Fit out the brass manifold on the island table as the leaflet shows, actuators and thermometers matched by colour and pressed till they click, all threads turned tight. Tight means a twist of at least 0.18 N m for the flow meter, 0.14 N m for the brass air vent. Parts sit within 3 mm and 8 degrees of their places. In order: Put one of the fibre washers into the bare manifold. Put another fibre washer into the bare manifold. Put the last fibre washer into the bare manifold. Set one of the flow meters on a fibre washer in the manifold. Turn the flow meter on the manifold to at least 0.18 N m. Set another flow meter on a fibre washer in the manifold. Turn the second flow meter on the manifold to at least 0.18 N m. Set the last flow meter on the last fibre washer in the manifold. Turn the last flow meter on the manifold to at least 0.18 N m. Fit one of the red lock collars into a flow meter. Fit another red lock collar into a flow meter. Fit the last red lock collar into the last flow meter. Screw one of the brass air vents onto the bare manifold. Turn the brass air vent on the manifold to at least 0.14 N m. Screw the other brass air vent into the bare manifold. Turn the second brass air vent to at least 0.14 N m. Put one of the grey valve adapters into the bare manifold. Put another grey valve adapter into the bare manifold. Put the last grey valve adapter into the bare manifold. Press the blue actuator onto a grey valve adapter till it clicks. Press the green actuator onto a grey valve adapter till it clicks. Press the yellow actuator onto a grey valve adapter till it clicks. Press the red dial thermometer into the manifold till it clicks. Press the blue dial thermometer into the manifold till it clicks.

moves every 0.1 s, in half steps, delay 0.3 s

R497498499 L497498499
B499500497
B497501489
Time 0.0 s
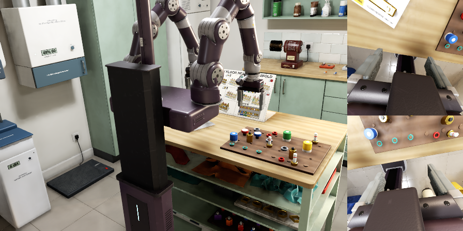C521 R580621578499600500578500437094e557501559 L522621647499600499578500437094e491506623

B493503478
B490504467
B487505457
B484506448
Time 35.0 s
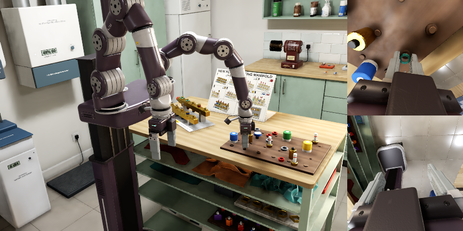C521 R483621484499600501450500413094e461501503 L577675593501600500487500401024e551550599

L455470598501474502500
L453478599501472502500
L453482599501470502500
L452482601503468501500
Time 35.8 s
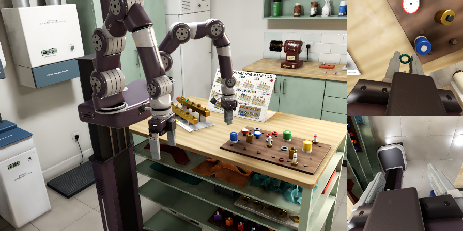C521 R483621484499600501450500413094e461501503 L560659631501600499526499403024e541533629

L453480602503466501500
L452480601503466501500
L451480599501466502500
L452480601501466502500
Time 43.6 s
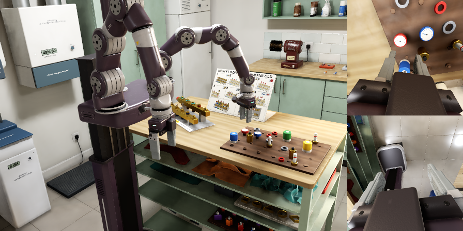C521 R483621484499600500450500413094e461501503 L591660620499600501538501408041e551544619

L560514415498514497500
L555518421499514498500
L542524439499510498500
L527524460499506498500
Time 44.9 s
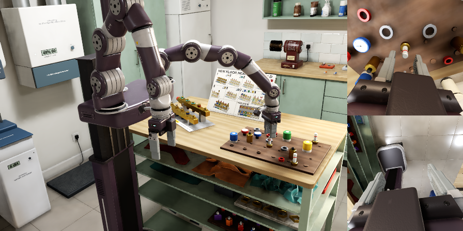C521 R483621484499600501450500413094e461501503 L609667595500600500524500403041e557564602

hold
hold
L497512499
L499530498
L499542498
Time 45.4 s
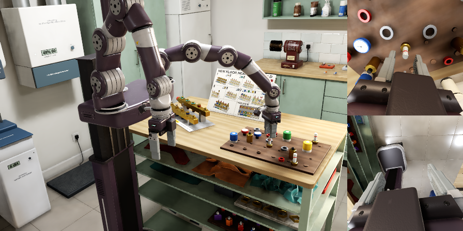C521 R483621484499600500450500413094e461501503 L609667595500600500524500403041e557565602

L497546499
L497542499
L497536499
L497524499
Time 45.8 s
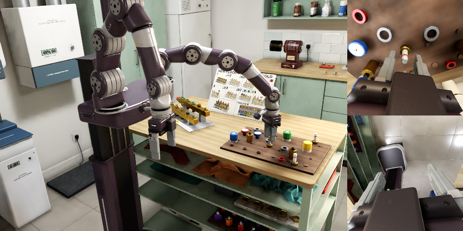C521 R483621484499600501450500413094e461501503 L609676595499600500524500403041e557573602

L498514501
L498506501
hold
L497498499
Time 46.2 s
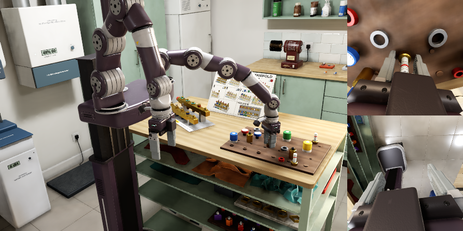C521 R483621484499600500450500413094e461501503 L609682595500600500524500403041e556580602

L497496499500500500460
hold
hold
hold
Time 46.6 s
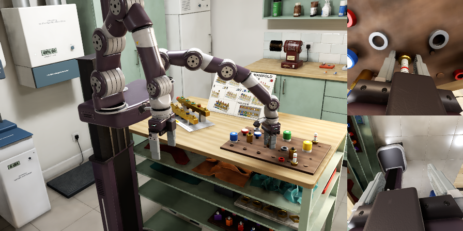C521 R483621484499600500450500413094e461501503 L609682595500600500524500403030e556580602

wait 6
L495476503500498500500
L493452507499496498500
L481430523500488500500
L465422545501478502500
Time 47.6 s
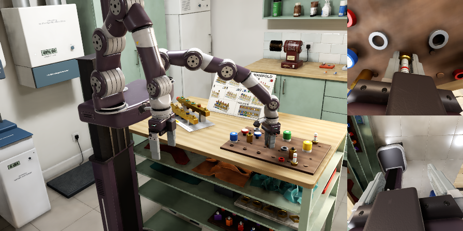C521 R483621484499600500450500413094e461501503 L609681595500600500524500403026e556578602

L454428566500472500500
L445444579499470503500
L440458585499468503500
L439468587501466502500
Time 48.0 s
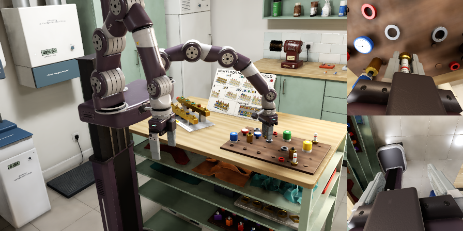C521 R483621484499600501450500413094e461501503 L603666603501600500538499407027e555557607

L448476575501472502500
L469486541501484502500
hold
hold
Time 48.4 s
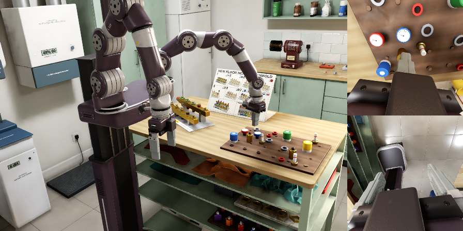C521 R483621484499600501450500413094e461501503 L592659621501600499558499418000e551544618

L500498496500500500540
L507502484500494500540
L517506471500486500539
L526512458500476500500
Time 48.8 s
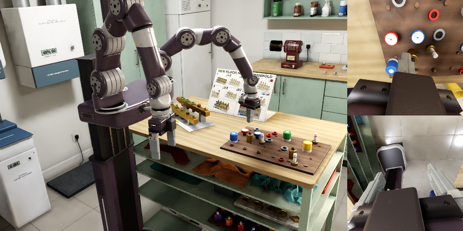C521 R483621484499600501450500413094e461501503 L591659622500600500560500420002e551544618

L530516450500468500500
L531518448500464500500
L529520449500466500500
L524522459499472498500
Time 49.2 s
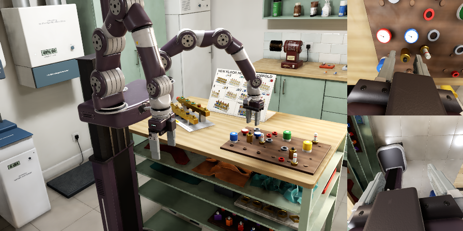C521 R483621484499600500450500413094e461501503 L595661615500600500570500428041e553549613

L517522471499482498500
L507514484499492498500
L501504494
hold
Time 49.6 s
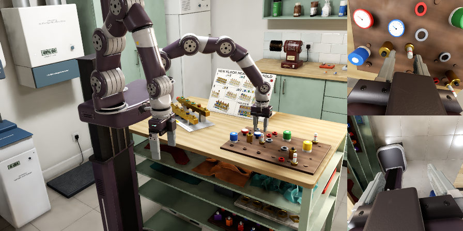C521 R483621484499600500450500413094e461501503 L602667604499600500585501447041e555557607

hold
L498512501
L499528503
L499540503
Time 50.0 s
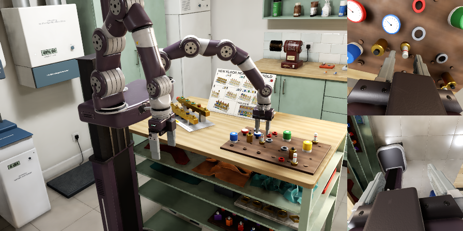C521 R483621484499600500450500413094e461501503 L602667604500600500585500448041e556558607

L498546501
L498542501
L498534501
L497522499
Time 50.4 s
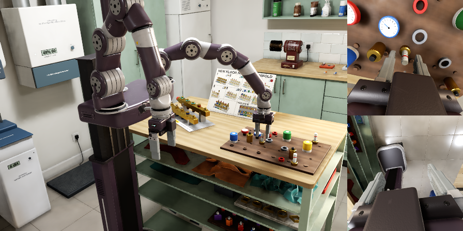C521 R483621484499600500450500413094e461501503 L602677604499600500585501448041e556566607

L497514499
hold
hold
L497498499
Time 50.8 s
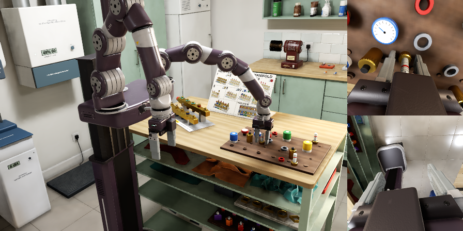C521 R483621484499600500450500413094e461501503 L603682604500600500585500448041e556572607

L497500499500500500460
hold
hold
L498496501
hold
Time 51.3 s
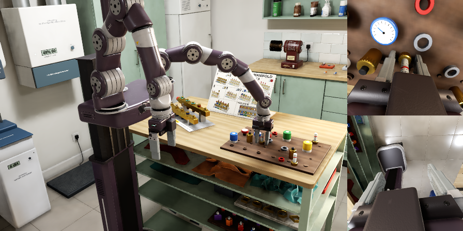C521 R483621484499600500450500413094e461501503 L602682604500600500585500448026e556572607

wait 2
L497474499499498498500
L495450503499494498500
L487424517500486500500
L473410533501478502500
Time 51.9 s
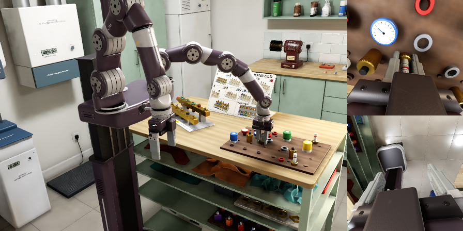C521 R483621484499600500450500413094e461501503 L602680604500600500586500448026e556570607

L459418556501472502500
L447440573499470503500
L441460586499468503500
L437474591501466502500
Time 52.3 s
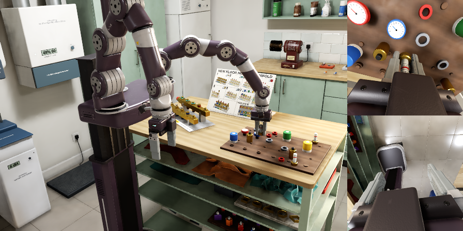C521 R483621484499600501450500413094e461501503 L598664611501600500592499461026e554552611

L435484592501464502500
L435486592501462502500
L435486589501462502500
L437486588501462502500
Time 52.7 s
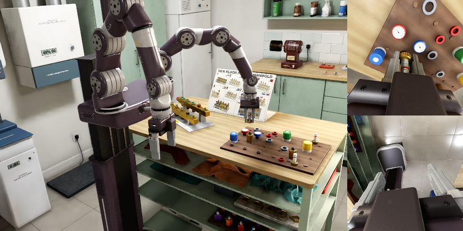C521 R483621484499600501450500413094e461501503 L585658630501600500599499485026e548541624

L438488586501462502500
L440488585501462502500
L441486584501462502500
L442486581500462500500
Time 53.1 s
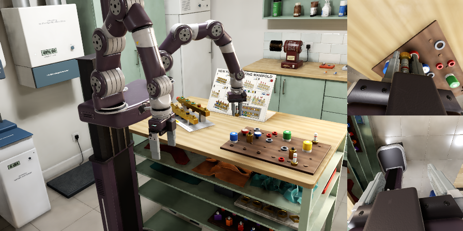C521 R483621484499600501450500413094e461501503 L572655648500600499599500514026e541536637

L441488579500462500500
L442488581503462501500
L442488581503462501500
L441488579501462502500
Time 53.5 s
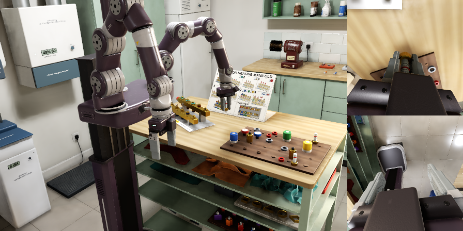C521 R483621484499600501450500413094e461501503 L562653664501600499593500538026e533533649

L442486581501462502500
L442486581501462502500
L442488581501462502500
L440488582501462502500
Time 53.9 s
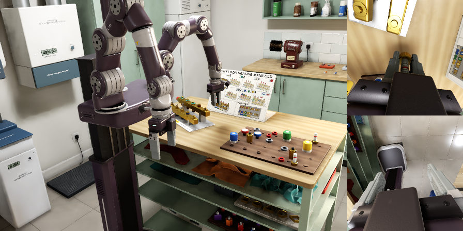C521 R483621484499600501450500413094e461501503 L550651681501600499578500562026e524532659

L440486585503462501500
L438486586502462499500
L436486587500462500500
L434484588501462502500
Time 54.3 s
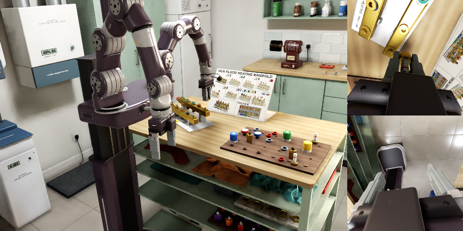C521 R483621484499600501450500413094e461501503 L537649701500600500555500583026e515533668

L434484591501462502500
L433486593503464501500
L433490593503466501500
L434498591501468502500
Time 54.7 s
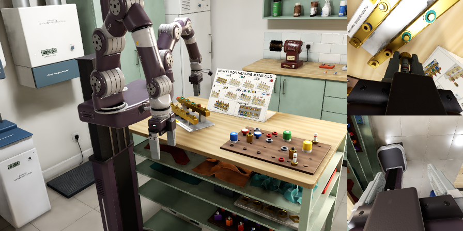C521 R483621484499600501450500413094e461501503 L525646717501600499533501594026e505537677

L440518585501470502500
L447538573503474501500
L464550548503482501500
L483548522503490501500
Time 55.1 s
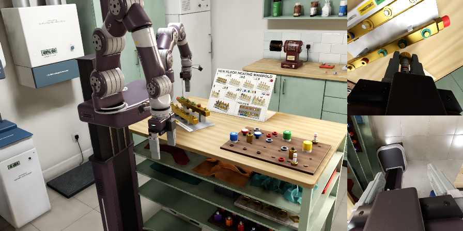C521 R483621484500600501450500413094e461501503 L512645737500600499509501600026e497548685

L494528506
hold
L501498497
hold
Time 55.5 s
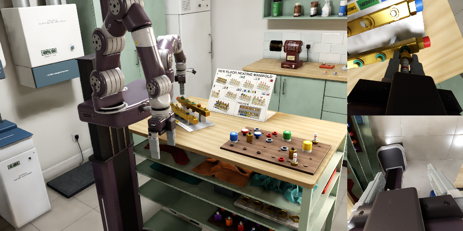C521 R483621484500600500450500413094e461501503 L505656746500600500497500600026e494561689

hold
L499498498
L499500498
L499502498
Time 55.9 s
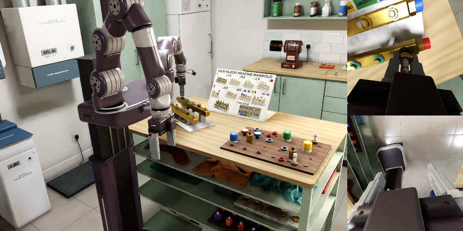C521 R483621484499600500450500413094e461501503 L506656746500600500497500600026e494561689

L499504498
L499504498
L499504498
L501502497
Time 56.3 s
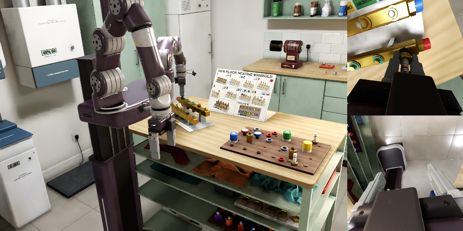C521 R483621484500600500450500413094e461501503 L505657746500600500497500600026e494562689

L501502497
L501504497
L499508498
L499510498
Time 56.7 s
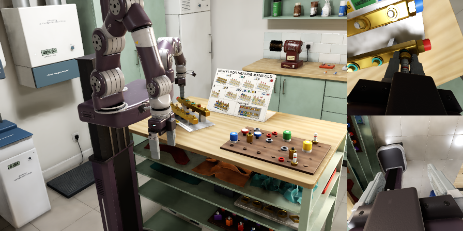C521 R483621484500600500450500413094e461501503 L506658746500600500497500600026e494562689

L499512498
hold
hold
L501514497
